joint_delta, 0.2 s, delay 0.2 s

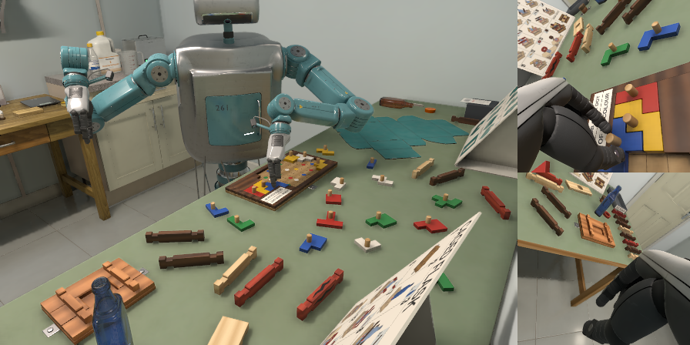R joints 7 58 49 133 73 -106 17, 380 -441 975, 0 0 -100, 100 0 0, 12, tips 15 28 125, 15 65 126, 7 43 74. L joints 68 34 -72 127 30 -90 65, 467 71 817, 1 -1 -100, -96 28 -1, 12, tips 15 -28 125, 16 -66 126, 7 -44 71. Torso joints 201. Base. Camera 1410 -153 1310, -89 17 -43, 20 98 -3

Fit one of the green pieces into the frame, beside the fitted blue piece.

R500500500500500500500501t500500499i500500500m500500500 L512497511507518484499501t500501499i499500500m499501503 B500500500
